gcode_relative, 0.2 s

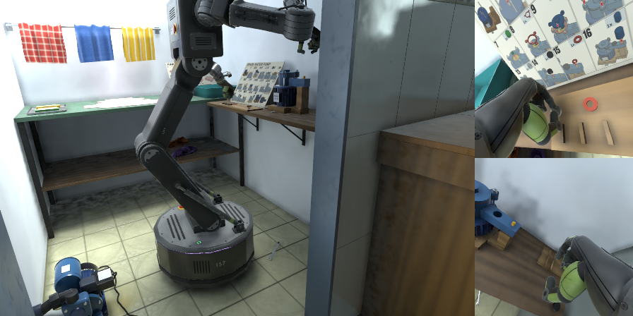R 474 -183 1049, 0 0 -100, 99 14 0, 23, tips 17 21 106, 17 73 107, 6 44 74, -10 40 66, -21 39 60. L 363 535 792, 0 1 -100, -88 -48 -1, 0, tips 17 -36 106, 19 -53 108, 6 -44 69, -9 -41 61, -21 -40 55. Base. Camera -316 -1296 1027, 35 88 -32, 93 -38 -3

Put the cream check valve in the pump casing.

T1 G91 G1 X0.0 Y0.0 Z0.0 A0.0 B0.0 C0.0 S23.6
T2 G91 G1 X0.1 Y0.4 Z0.2 A0.0 B0.0 C0.0 S0.1
